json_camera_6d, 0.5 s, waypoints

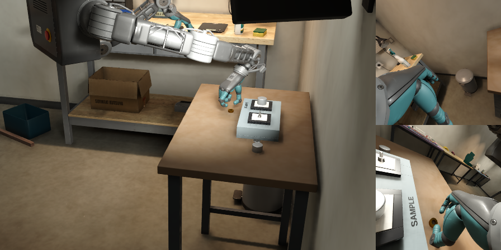R 172 -75 1859, -1 91 41, -82 23 -53, 19, tips 17 22 106, 17 70 107, 6 44 74, -10 40 66. L -26 -415 2190, -1 91 42, -82 23 -52, 96, tips 15 12 123, 21 -106 124, 4 -106 125, -13 -107 122. Base. Camera 740, 1 -91 -42
{"right": {"position": [0.172, -0.075, 1.859], "rotation": [0.573, 0.342, -0.744, -0.819, 0.227, -0.527], "gripper": 0.019, "thumb": [0.017, 0.022, 0.106], "index": [0.017, 0.070, 0.107], "middle": [0.006, 0.044, 0.074], "ring": [-0.010, 0.040, 0.066]}, "left": {"position": [-0.026, -0.415, 2.190], "rotation": [0.569, 0.356, -0.742, -0.822, 0.233, -0.519], "gripper": 0.096, "thumb": [0.015, 0.012, 0.123], "index": [0.021, -0.106, 0.124], "middle": [0.004, -0.106, 0.125], "ring": [-0.013, -0.107, 0.122]}, "base": [0.000, 0.000, 0.000]}

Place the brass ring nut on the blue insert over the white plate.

{"right": {"position": [0.173, -0.066, 1.863], "rotation": [0.572, 0.343, -0.745, -0.820, 0.229, -0.524], "gripper": 0.019, "thumb": [0.017, 0.023, 0.106], "index": [0.017, 0.070, 0.107], "middle": [0.006, 0.044, 0.074], "ring": [-0.010, 0.041, 0.066]}, "left": {"position": [-0.026, -0.415, 2.189], "rotation": [0.569, 0.355, -0.742, -0.823, 0.233, -0.519], "gripper": 0.096, "thumb": [0.015, 0.012, 0.123], "index": [0.021, -0.106, 0.124], "middle": [0.004, -0.106, 0.125], "ring": [-0.013, -0.107, 0.122]}, "base": [0.000, 0.000, 0.001]}
